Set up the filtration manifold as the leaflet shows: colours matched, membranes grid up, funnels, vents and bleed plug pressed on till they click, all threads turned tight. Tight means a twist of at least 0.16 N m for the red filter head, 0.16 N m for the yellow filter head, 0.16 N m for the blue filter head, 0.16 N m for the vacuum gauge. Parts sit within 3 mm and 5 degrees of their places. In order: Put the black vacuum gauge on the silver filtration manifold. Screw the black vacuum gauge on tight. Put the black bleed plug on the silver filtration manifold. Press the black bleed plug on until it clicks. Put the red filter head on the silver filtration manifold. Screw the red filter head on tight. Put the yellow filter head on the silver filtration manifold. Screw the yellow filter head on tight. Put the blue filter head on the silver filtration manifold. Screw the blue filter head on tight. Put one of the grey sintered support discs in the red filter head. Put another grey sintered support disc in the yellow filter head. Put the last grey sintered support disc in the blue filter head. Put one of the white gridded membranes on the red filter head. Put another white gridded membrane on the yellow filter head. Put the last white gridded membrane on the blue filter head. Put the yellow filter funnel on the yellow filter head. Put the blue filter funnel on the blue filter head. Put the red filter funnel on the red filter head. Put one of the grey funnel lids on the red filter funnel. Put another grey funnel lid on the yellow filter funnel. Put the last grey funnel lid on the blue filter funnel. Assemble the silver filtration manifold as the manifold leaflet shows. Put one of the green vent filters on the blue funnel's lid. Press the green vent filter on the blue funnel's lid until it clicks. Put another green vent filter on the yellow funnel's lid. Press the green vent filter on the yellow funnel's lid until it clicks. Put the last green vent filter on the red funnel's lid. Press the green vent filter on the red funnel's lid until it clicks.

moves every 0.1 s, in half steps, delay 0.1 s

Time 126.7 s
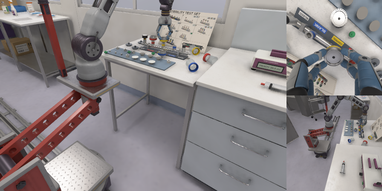C534 R540589577500600501400500497035t519474646i518524647m482524647r482473647e475489519

R500502502498592500500
R502502502498618500500
R502502500498620500500
R502502500500620500500
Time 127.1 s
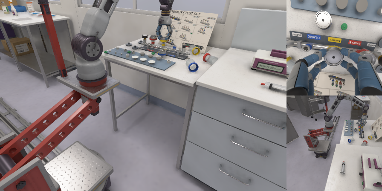C534 R540589577500600500429500570035t519473646i518524647m482524647r482473647e475489519

R502502500498620500500
R502502500498620500500
R502502500498620500500
R500500498498620500500
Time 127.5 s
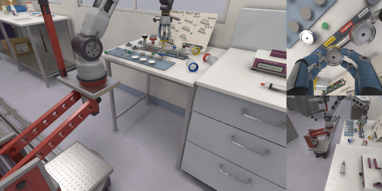C534 R541589577501600500504500600035t519473646i518524647m482524646r482473647e476489519

R500500498498620500500
R500500498498620500500
R500500498498620500500
R500500498498620502500
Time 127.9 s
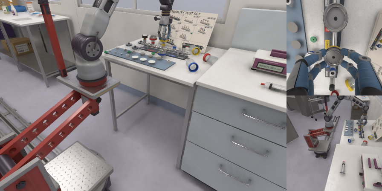C534 R541589577501600500569499572035t519473646i518524647m482524647r482473647e476489519

R500500498498620502500
R498500498498620502500
R498498498498620500500
R498498498498620502500
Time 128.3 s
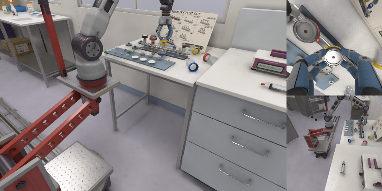C534 R541589577501600500600499498035t519473646i518524647m482524647r482473647e476489519

R498498500500620502500
R498498500500620502500
R498498500500620500500
R498498500498620502500
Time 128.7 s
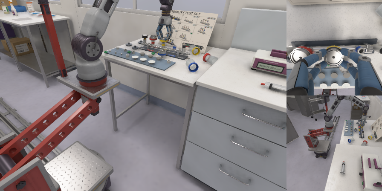C534 R541589577500600500566500425035t519473646i518524647m482524647r482473647e476489519

R498498500500620502500
R498498502500620502500
R498498502500620500500
R498498502498620500500
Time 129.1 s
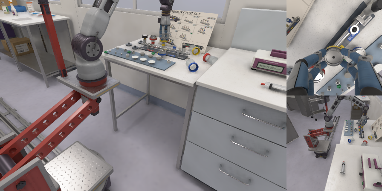C534 R540589577500600500489500401035t519474646i518524647m482524647r482473647e476489519

R500498502500612500500
R500498502500572500500
R500498500500530500500
hold
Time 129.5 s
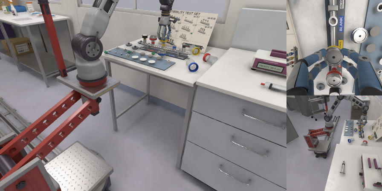C534 R540589577500600500440500420035t519474646i518524647m482524647r482473647e476489519

hold
R500500500t500509497i500484495m500485495r500516495
Rt500503499i500494499m500495499r500506499
Rt500499500i500501500m500501500r500499500
hold
Rt500499500i500501500m500501500r500499500
Rt500499500i500501500m500501500r500499500
Rt500497500i500503500m500503500r500497500
Rt500494500i500508500m500508500r500494500
hold
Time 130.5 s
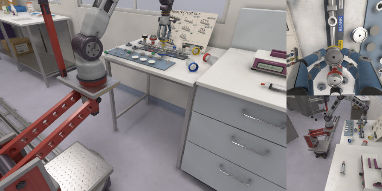C534 R540589577500600500440500420041t519470647i518527647m482527647r482470647e476489519

Rt500498500i500505500m500505500r500498500
R500500500500492500500i500501500m500501500
R500500502500452500500
R502500502502406500500t500501500
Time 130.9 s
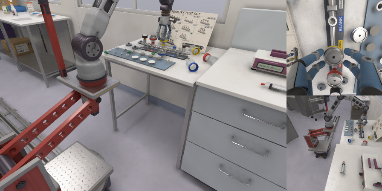C534 R540589577500600500444500417050t519467647i518533647m482533647r482467647e476489519

R502500500502378500500
R500500498502372500500
R500500500500370500500
R500500500500370500500
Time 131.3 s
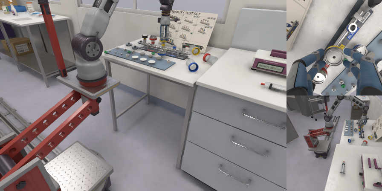C534 R540589577500600500522500402049t519467647i518533647m482532647r482467647e476489519

R500500500500370500500
R500500500502372500500
R500500502502372500500
R500500500502370502500
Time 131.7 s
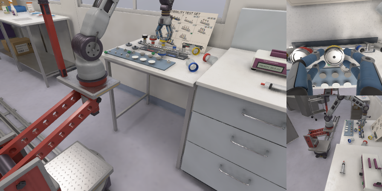C534 R540589577500600500590500456049t519467647i518533647m482532647r482467647e476489519

R500500500500370500500
R500500500500370500500
R500500500502372500500
R500500500502372502500
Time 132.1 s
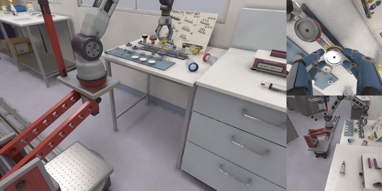C534 R540589577500600500585500553049t519467647i518533647m482532647r482467647e476489519

R500500500502372500500
R500500502500370500500
R500500500500370500500
R500500500500370500500
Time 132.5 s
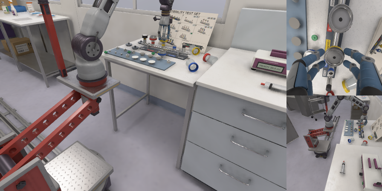C534 R540589577500600500523500597049t519467647i518533647m482532647r482467647e476489519

R500500500502372500500
R500500500502372500500
R500500500502370500500
R500498500500378500500
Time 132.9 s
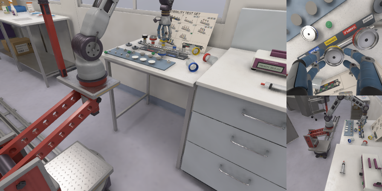C534 R540589577501600500439500579049t519467647i518533647m482532647r482467647e475489519

R500500500500420500500
hold
R500500500500494500500
R500500500
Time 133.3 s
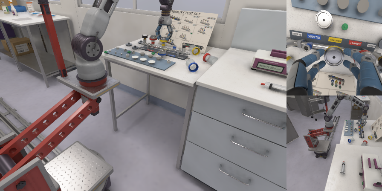C534 R540589577500600500410500543049t519467647i518533647m482532647r482467647e476489519

hold
Rt500503500i500495500m500496500r500504500
Rt500505500i500494500m500494500r500505500
Rr500506500
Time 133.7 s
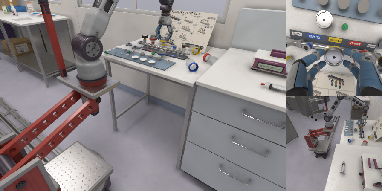C534 R540589577500600500410500543044t519470647i518530647m482530647r482470647e476489519

Rt500505500i500494500m500494500r500506500
Rt500505500i500494500m500494500r500506500
Rt499500500i500497499m500499499r500501499
Rt500505498i500491497m500491497r500509497
Rt500510497i500484495m500484495r500516495
Rt500515496i500479493m500478493r500522493
Rt500514496
R500500500500528500500i500479493
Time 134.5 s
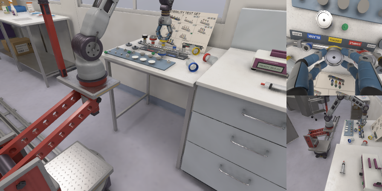C534 R540589577500600500410500543034t519475646i518525647m482525646r482473646e476489519

R500500500500574500500t499512496
R500500500498612500500
R500500500498626500500
R500500500498630500500
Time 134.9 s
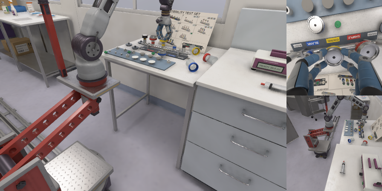C534 R540589577501600500445500583034t519475646i518525647m482525646r482473646e476489519

R500500500498630500500
R500500500498630500500
R500500500498628500500
R500500500498628500500
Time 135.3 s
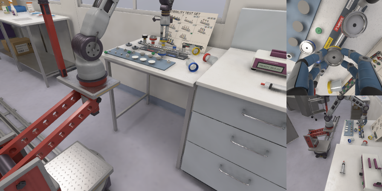C534 R540589577501600500530500595034t519475646i518525647m482525646r482473647e476489519

R500500500498630500500
R500500500498630500500
R500500500498630502500
R500500500500628502500
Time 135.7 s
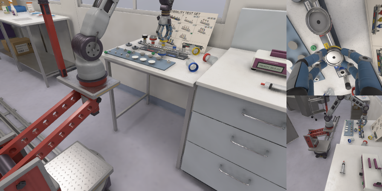C534 R541589577501600500593499536034t519475646i518525647m482525646r482473647e476489519

R498500500500628500500
R498500500498630500500
R500500500498630502500
R500500500500630502500
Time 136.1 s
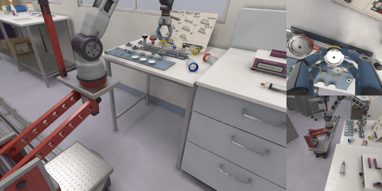C534 R541589577500600500587499450034t519475646i518525647m482525647r482474647e476489519

R500500500500628500500
R500500500500628500500
R500500500500628500500
R500500500500630500500
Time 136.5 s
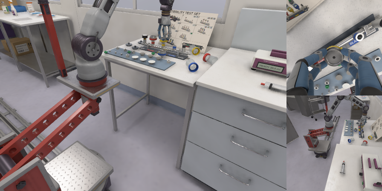C534 R541589577500600500505500400034t519475646i518525647m482525647r482474647e476489519

R500500502500630500500
R500500502500604500500
R500500500500556500500
hold
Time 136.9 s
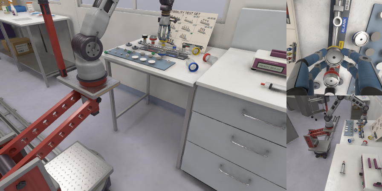C534 R540589577500600500442500419034t519475646i518525647m482525647r482474647e476489519

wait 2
Rt500506498i500489497m500489497r500511497
Rt500499500i500499500m500499500r500501500
Ri500501500m500501500r500499500
hold
Rt500499500i500501500m500501500r500499500
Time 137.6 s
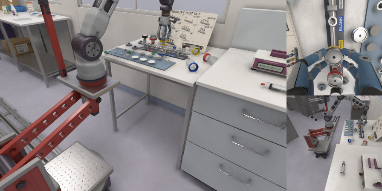C534 R540589577500600501440501420039t519473646i518527647m482528647r482472647e476489519

Ri500501500m500501500r500499500
Rt500495500i500505500m500505500r500495500
Rt499494500i500507500m500506500r500494500
Rt499496501i500505500r500496500
Rm500502500r500499500
R500500500500474500500
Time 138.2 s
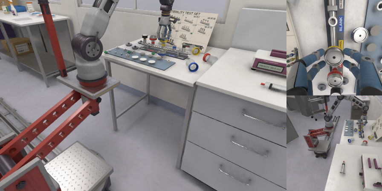C534 R540589577500600501440501420049t518467647i518533647m482533647r482467647e476489519

R500500500500426500500
R500500500500388500500
R498500500500372502500
R500500500502370502500
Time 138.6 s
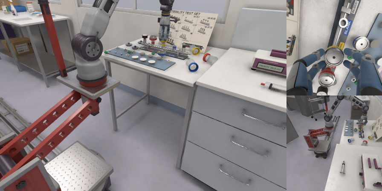C534 R540589577500600500500500400049t518468647i518533647m482533647r482467647e476489519

R500500502502370500500
R500500500502372500500
R500500500502372500500
R502500500502372500500
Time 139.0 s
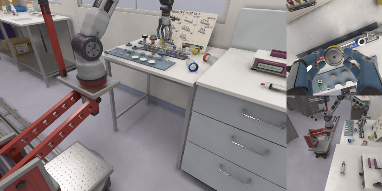C534 R540589577500600500571500429049t518468647i518533647m482533647r482467647e476489519

R500500500502370500500
R500500500500370500500
R500500500500370500500
R500500502502372500500
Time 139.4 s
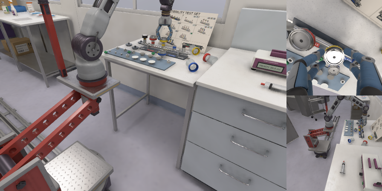C534 R540589577500600499599500511049t518468647i518533647m482533647r482467647e476489519

R500500500502372500500
R500500500502372500500
R500500500500370500500
R500500500500370500500
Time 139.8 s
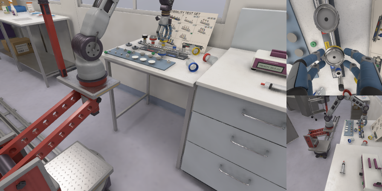C534 R540589577500600500554500584049t518468647i518533647m482533647r482467647e476489519

R500500500500370500500
R500500500502372502500
R500500500502372502500
R500500500500398500500
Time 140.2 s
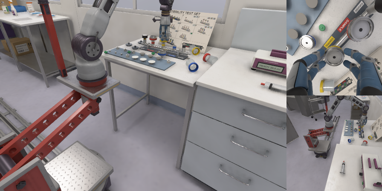C534 R540589577500600500468500595049t518468647i518533647m482533647r482467647e476489519

R500500500500444498500
hold
hold
hold
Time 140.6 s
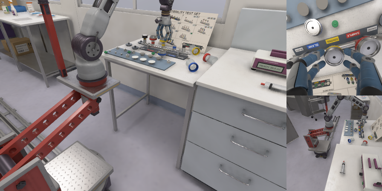C534 R540589577501600500437500578049t518468647i518533647m482533647r482467647e476489519

Rt500505500i500496500m500496500r500504500
Rt500506500i500495500m500494500r500505500
Rt500506500i500494500r500505500
Rt500507500i500494500m500494500r500505500
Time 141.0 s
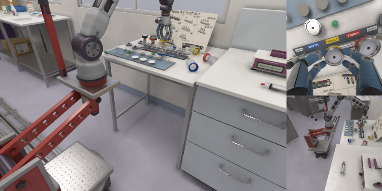C534 R540589577501600500437500578040t518473647i518529647m482528647r482471647e476489519

Rt500502500i500494500m500494500r500505500
Rt500501499i500499500m500498500r500505500
Rt500504498i500497499m500497499r500502499
Rt500510497i500490497m500490497r500509497
Rt500515496i500482495m500482495r500516495
Rt500513496i500484495m500484495r500515495
R500500500500526500500
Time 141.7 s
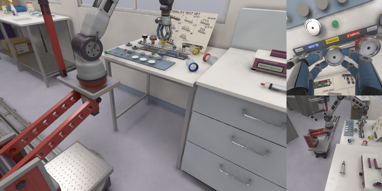C534 R540589577501600500437500578035t519475647i518526647m482526647r482474646e476489519

R498500500500574500500t500512497i500484495
R498500500498612500500
R498500502498628502500i500483495m500483495r500516496
R498500502498630502500t499514496i500481494m500481494r500518495
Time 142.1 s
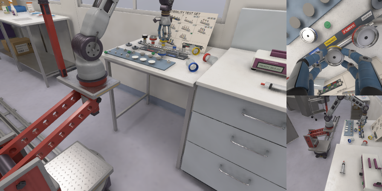C534 R540589577501600500486500599034t519476647i518526647m482526647r482474646e476489519

R498500500498630500500t499516495i500479493m500479493r500520493
R498500500498628500500i500478493r500521493
R498500502500628500500
R498500502498630500500
